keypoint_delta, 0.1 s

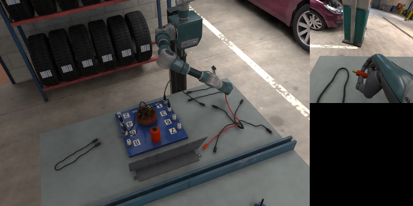R 370 1251 1425, 4 90 43, 100 0 -10, 3, tips 18 33 106, 18 58 108, 6 44 64, -10 41 58, -21 40 52. Base. Camera 1283, -6 68 73, 100 9 0

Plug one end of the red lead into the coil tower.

R500491500504501499495500500t502516491i503484490m500500500r500501498l500500500 B500500500
